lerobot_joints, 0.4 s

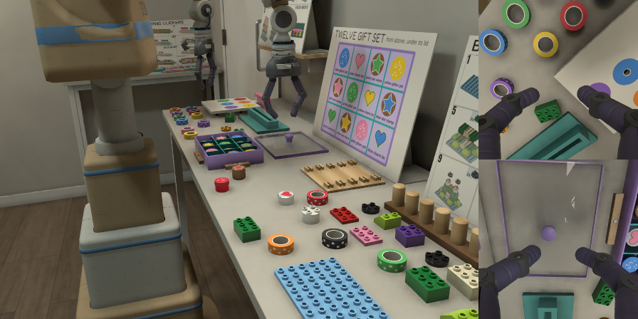R joints 95 -3 -115 66 -68 14 -18, 433 -86 93, -1 0 -100, -100 2 1, 34, tips 0 -26 146, 0 25 147. L joints 105 53 -118 125 -72 -2 29, 308 329 121, 0 0 -100, 66 75 0, 38, tips 0 27 146, 0 -27 147. Torso joints 590. Base. Camera 37 -1151 363, 23 92 -33, 96 -26 -5
{"right_j1.pos": 94.7, "right_j2.pos": -2.7, "right_j3.pos": -115.0, "right_j4.pos": 66.5, "right_j5.pos": -68.3, "right_j6.pos": 13.9, "right_j7.pos": -17.9, "right_grip.pos": 27, "right_thumb_x.pos": 0.0, "right_thumb_y.pos": -25.9, "right_thumb_z.pos": 146.1, "right_index_x.pos": 0.0, "right_index_y.pos": 25.2, "right_index_z.pos": 146.6, "left_j1.pos": 105.3, "left_j2.pos": 52.5, "left_j3.pos": -118.0, "left_j4.pos": 125.1, "left_j5.pos": -71.6, "left_j6.pos": -2.1, "left_j7.pos": 28.8, "left_grip.pos": 30, "left_thumb_x.pos": 0.0, "left_thumb_y.pos": 27.5, "left_thumb_z.pos": 145.7, "left_index_x.pos": 0.0, "left_index_y.pos": -27.1, "left_index_z.pos": 146.7, "t1.pos": 590.1, "forward.pos": 0.0, "left.pos": 0.0, "turn_left.pos": 0.0}

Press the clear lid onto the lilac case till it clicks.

{"right_j1.pos": 94.0, "right_j2.pos": -4.3, "right_j3.pos": -116.6, "right_j4.pos": 61.5, "right_j5.pos": -67.5, "right_j6.pos": 15.4, "right_j7.pos": -20.7, "right_grip.pos": 28, "right_thumb_x.pos": 0.0, "right_thumb_y.pos": -25.7, "right_thumb_z.pos": 146.0, "right_index_x.pos": 0.0, "right_index_y.pos": 25.9, "right_index_z.pos": 146.5, "left_j1.pos": 105.3, "left_j2.pos": 52.6, "left_j3.pos": -118.0, "left_j4.pos": 125.2, "left_j5.pos": -71.6, "left_j6.pos": -2.1, "left_j7.pos": 28.8, "left_grip.pos": 30, "left_thumb_x.pos": 0.0, "left_thumb_y.pos": 26.8, "left_thumb_z.pos": 145.7, "left_index_x.pos": 0.0, "left_index_y.pos": -27.2, "left_index_z.pos": 146.6, "t1.pos": 590.1, "forward.pos": 0.0, "left.pos": 0.0, "turn_left.pos": 0.0}
